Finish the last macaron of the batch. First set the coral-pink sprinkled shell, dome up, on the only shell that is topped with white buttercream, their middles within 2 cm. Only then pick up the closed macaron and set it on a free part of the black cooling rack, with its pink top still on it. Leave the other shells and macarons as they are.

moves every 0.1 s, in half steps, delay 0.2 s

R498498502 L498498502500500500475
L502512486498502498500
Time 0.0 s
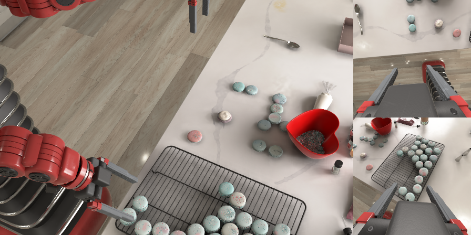C550 R469711365559581508495513401080e384678367 L511697505500600500457500410080e464634489

L510532463497504493500
Re506500501 L515542446495506491500e493540481
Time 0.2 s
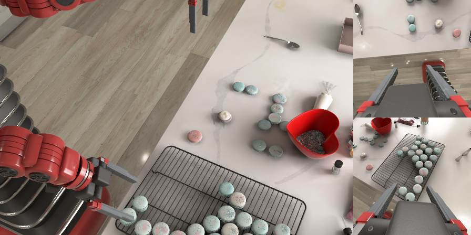C550 R469711365559581508495513401080e384678367 L511697505500600500457500410078e464634489

L515540444495506491500e497566491
L512536449495504491500e495576505
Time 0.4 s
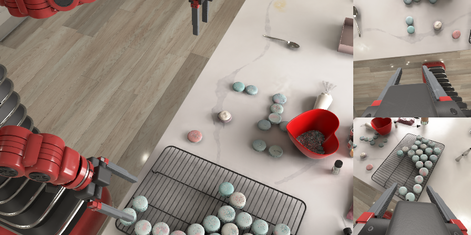C550 R469711365559581508495513401080e384678367 L512702499502600498455500410055e463637487

L510538453495506493500e494570511
L510546443493506491500e492568509
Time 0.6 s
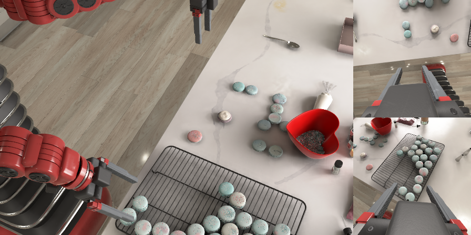C550 R469711365559581508495513401080e384678367 L514704496505600498454500411055e463640486

L508556426491508490500e491572507
L507564410492510488500e486578502
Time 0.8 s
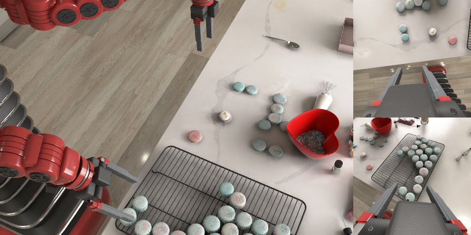C550 R469711365559581508495513401080e384678367 L515708491507600496453500412055e462647487

L504564401490510486500e487580506
L497562396490510486500e486582512
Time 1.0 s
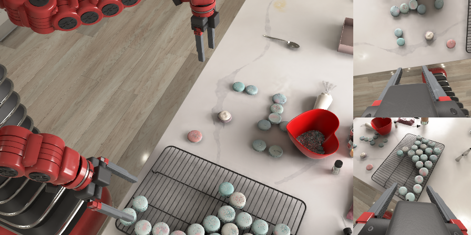C550 R469711365559581508495513401080e384678367 L516713484510599494451499413055e461653488

L489560395490510486500e490584512
L477556395490510486500e487580506
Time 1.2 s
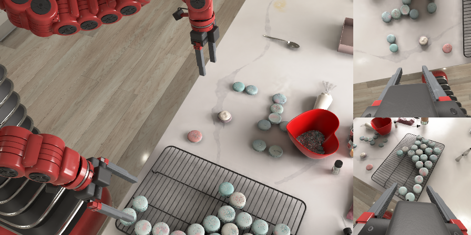C550 R469711365559581508495513401080e384678367 L516719476513599492448500415055e460660488

L467552393488510486500
L459542394488510486500
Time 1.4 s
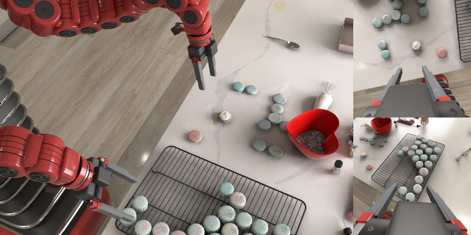C550 R469711365559581508495513401080e384678367 L515725466517598489445500416055e459667489

L452534397488510486500
L451526407490510486500
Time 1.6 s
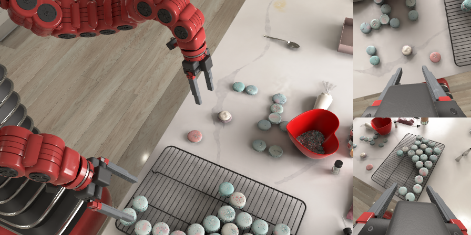C550 R469711365559581508495513401080e384678367 L511730454521597485442500418055e456676489

L450516421492508488500
L462508447493506493500
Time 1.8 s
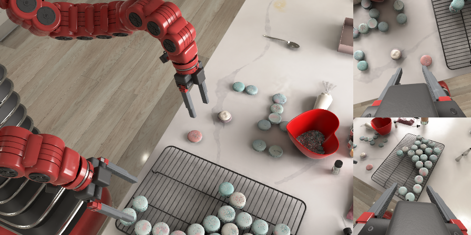C550 R469711365559581508495513401080e384678367 L508733447524595482440500420055e454679489

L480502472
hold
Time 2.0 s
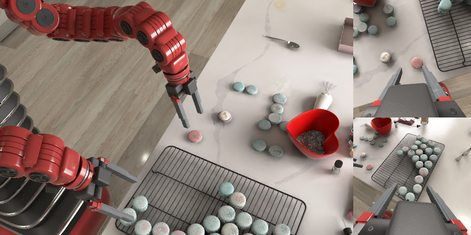C550 R469711365559581508495513401080e384678367 L504735440527594480438501421055e451682487

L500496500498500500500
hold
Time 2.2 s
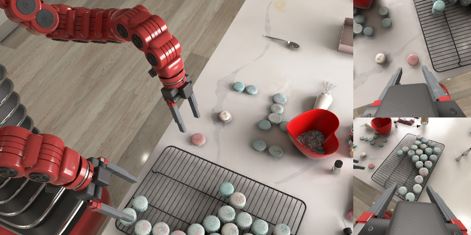C550 R469711365559581508495513401080e384678367 L502735438527594479438500422055e450684487

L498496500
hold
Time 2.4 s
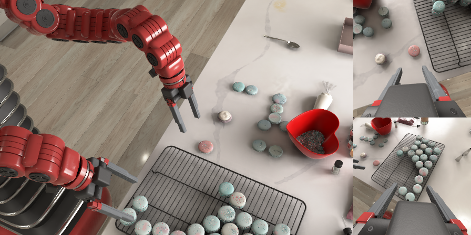C550 R469711365559581508495513401080e384678367 L502735438527594478438500422055e450684487

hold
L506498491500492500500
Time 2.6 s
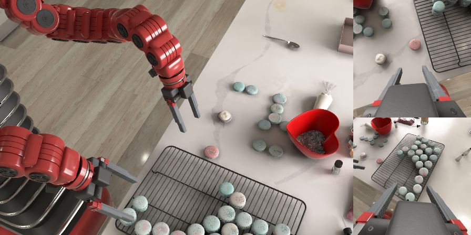C550 R469711365559581508495513401080e384678367 L502735438527594478438500422055e450684487

L518500477498480498500
L527502462498468498500
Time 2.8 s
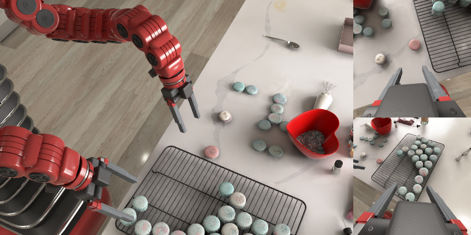C550 R469711365559581508495513401080e384678367 L502735438527594478438500422055e450684487

L530506456499462496500
L529512458501464496500
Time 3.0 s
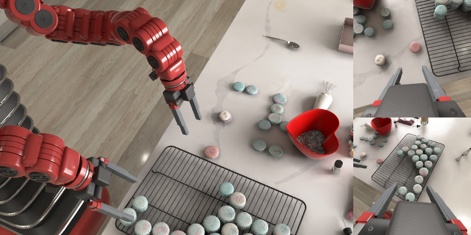C550 R469711365559581507495513401080e384678367 L504735435529593480443500418055e450683484

L528524466501466496500
L527532474500476498500
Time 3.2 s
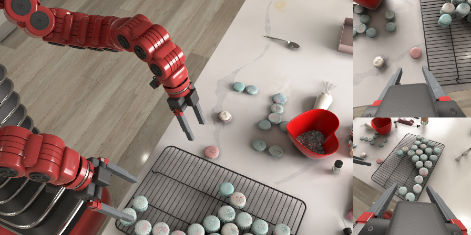C550 R469711365559581508495513401080e384678367 L507736431532593483453499412055e450683477

L523542486
L515544494500496498500
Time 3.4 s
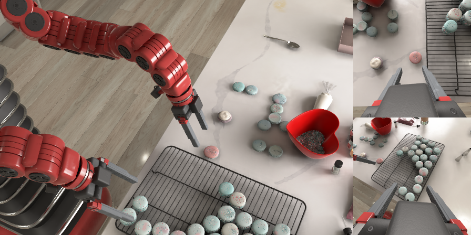C550 R469711365559581508495513401080e384678367 L511739427534593486464499407055e448683466

L512534498
L506520501
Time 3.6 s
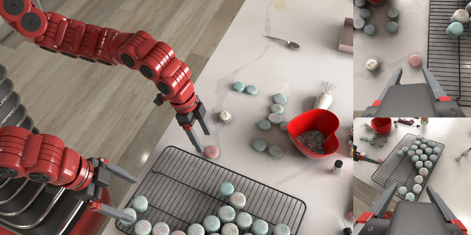C550 R469711365559581508495513401080e384678367 L513744426534593487465499406055e448683463

hold
hold
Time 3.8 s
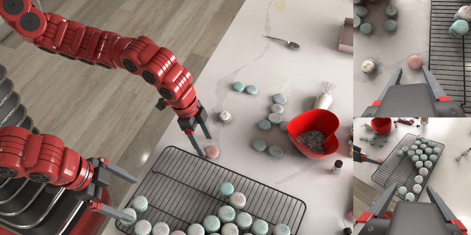C550 R469711365559581508495513401080e384678367 L513746426534593487465499406055e448684463

hold
L500498502
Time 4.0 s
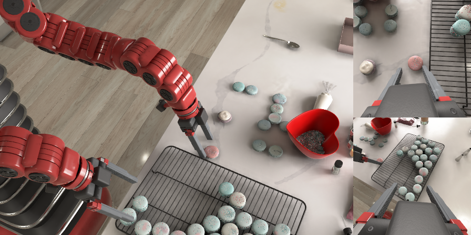C550 R469711365559581508495513401080e384678367 L514746426535593487465500406055e448685462

hold
hold
L498484502500496498500
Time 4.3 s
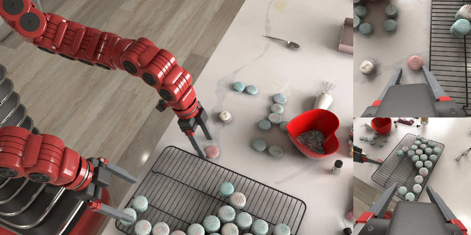C550 R469711365559581508495513401080e384678367 L514747426535593487465500406055e448685462

L498464500500490498500
L498454498501480496500
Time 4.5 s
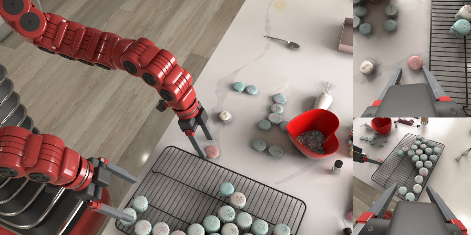C550 R469711365559581508495513401080e384678367 L514747426535593487465500406055e448685462

L499458496499470494500
L497472495499464494500
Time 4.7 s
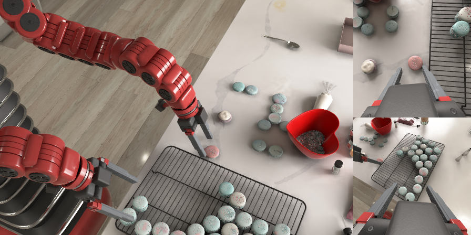C550 R469711365559581508495513401080e384678367 L514743426536593488469500405055e447683461

L495478495499460492500e474478447
L495480493501460492500e472474437
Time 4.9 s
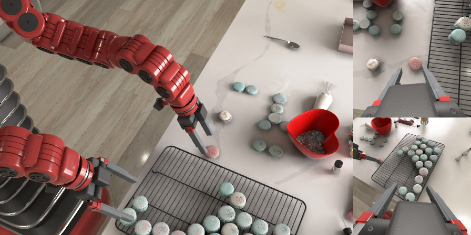C550 R469711365559581508495513401080e384678367 L514740425539592492478500402055e446681459

L493482493501458492500
L493484491501458492500
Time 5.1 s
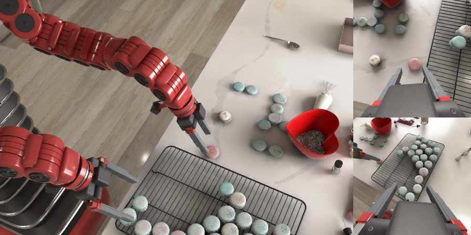C550 R469711365559581508495513401080e384678367 L514739424541591495487500401055e445680457

L492484487499458492500
L492490488501460492500
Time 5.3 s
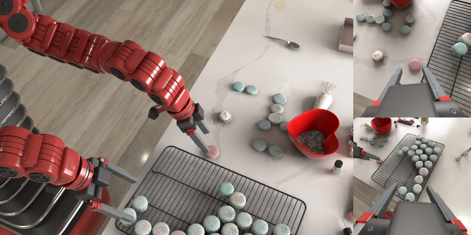C550 R469711365559581508495513401080e384678367 L513737424543590501500501400055e442678451

L492490487501460492500
L489494490501468494500
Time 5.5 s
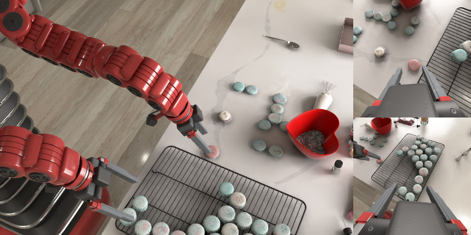C550 R469711365559581508495513401080e384678367 L513736422545589508516500401055e439675442

hold
hold
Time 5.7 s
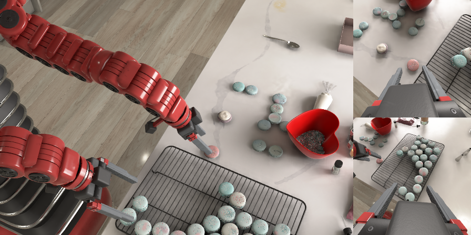C550 R469711365559581508495513401080e384678367 L512736421546588514529500404055e438672437

hold
hold
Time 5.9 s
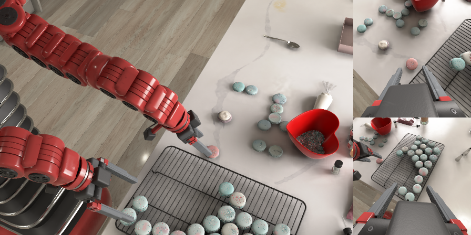C550 R468711365559581508495513401080e384678367 L512735420546587516533500406055e438672436

hold
hold
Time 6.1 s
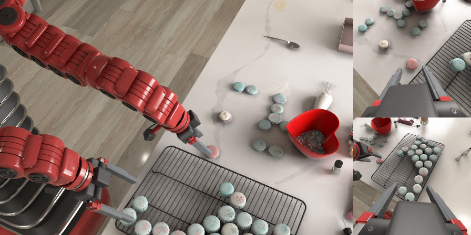C550 R468711365559581508495513401080e384678367 L512735420546587516533500406055e438672436

hold
L497496506
hold
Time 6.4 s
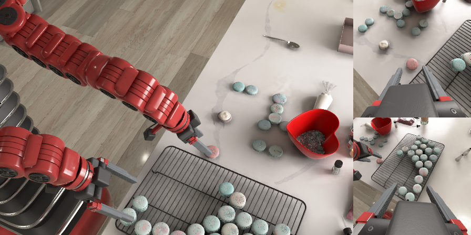C550 R469711365559581508495513401080e384678367 L512735420546587516533500406055e438672436

hold
hold
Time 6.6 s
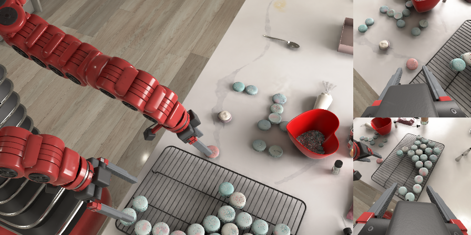C550 R469711365559581508495513401080e384678367 L512735420546587516533500406055e438672436

L499502506
L509518510500500498500
L520536512
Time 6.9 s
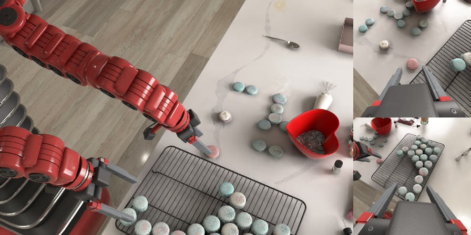C550 R469711365559581508495513401080e384678367 L512735420546587516533500406055e438672436

L528548513500500498500
L527546509
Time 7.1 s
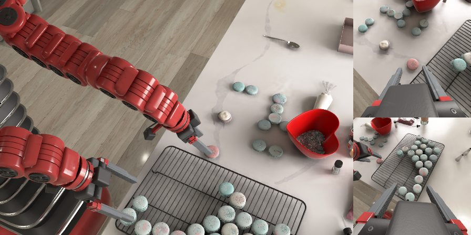C550 R468711365559581508495513401080e384678367 L512737421546587516533500406055e439673436

L521536508
L515524507
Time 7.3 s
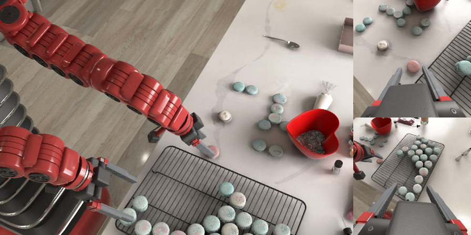C550 R469711365559581508495513401080e384678367 L515741422546587517533501406055e440673436

L507514505
hold
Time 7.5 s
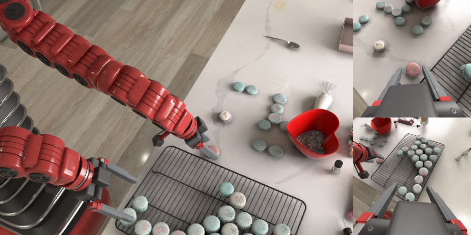C550 R469711365559581508495513401080e384678367 L517745422547587517533501406055e442673436

hold
hold
